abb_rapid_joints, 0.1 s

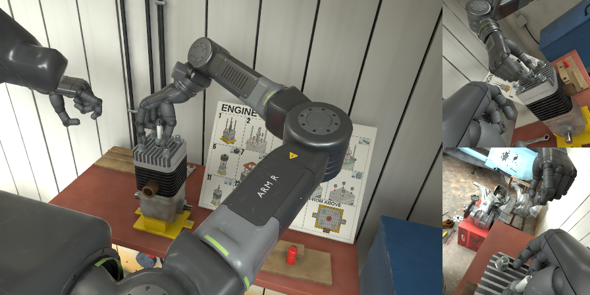R joints 117 26 -92 80 136 -74 -30, 474 -7 249, -26 0 -96, 5 100 -1, 16, tips 15 27 123, 15 74 125, 6 44 75, -10 40 66, -21 39 60. L joints 117 67 -92 109 134 -50 -38, 468 163 262, 11 -36 -93, -29 88 -37, 17, tips 17 -24 106, 17 -69 108, 6 -44 74, -10 -40 66, -21 -39 59. Torso joints 185. Base. Camera -108 -326 633, 82 23 -52, 30 -95 5
T_ROB_R: MoveAbsJ [116.8,25.8,-92.3,80.1,135.9,-73.7,-29.6], vmax, fine, tool0;
T_ROB_R: g_MoveTo 16.4;
T_ROB_R: Set_thumb [15.1,27.3,123.1];
T_ROB_R: Set_index [15.5,73.7,125.3];
T_ROB_R: Set_middle [6.0,43.9,75.2];
T_ROB_R: Set_ring [-9.8,40.4,66.2];
T_ROB_R: Set_little [-21.1,38.6,59.8];
T_ROB_L: MoveAbsJ [117.2,66.6,-92.2,108.6,133.8,-50.5,-37.5], vmax, fine, tool0;
T_ROB_L: g_MoveTo 17.4;
T_ROB_L: Set_thumb [16.9,-24.2,106.2];
T_ROB_L: Set_index [17.2,-69.5,107.8];
T_ROB_L: Set_middle [5.8,-43.7,73.8];
T_ROB_L: Set_ring [-9.5,-40.1,65.8];
T_ROB_L: Set_little [-20.9,-38.7,59.4];
Set_torso [185.4];
Set_base [0.0,0.0,0.0];

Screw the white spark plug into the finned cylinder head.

T_ROB_R: MoveAbsJ [116.8,26.1,-92.1,80.3,135.9,-73.4,-29.7], vmax, fine, tool0;
T_ROB_R: g_MoveTo 17.6;
T_ROB_R: Set_thumb [12.5,24.7,123.5];
T_ROB_R: Set_index [15.4,73.7,125.2];
T_ROB_R: Set_middle [6.8,41.9,73.2];
T_ROB_R: Set_ring [-9.9,40.4,65.4];
T_ROB_R: Set_little [-20.8,38.6,59.8];
T_ROB_L: MoveAbsJ [117.2,66.5,-92.3,108.7,133.7,-50.4,-37.5], vmax, fine, tool0;
T_ROB_L: Set_thumb [16.9,-24.0,106.2];
T_ROB_L: Set_index [17.1,-69.2,107.0];
T_ROB_L: Set_middle [5.8,-43.7,73.9];
T_ROB_L: Set_little [-20.8,-38.8,58.6];
Set_base [0.0,0.1,0.0];
